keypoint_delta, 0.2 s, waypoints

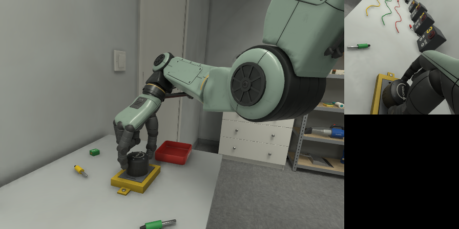R -77 238 491, 0 100 0, -65 0 -76, 41, tips 19 15 149, 19 96 150, 8 54 76, -14 52 69. Camera 296, 1 23 97, 100 -6 0

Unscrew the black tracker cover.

R500500500503500503497500496t500498500i501503500m500500507r500499506
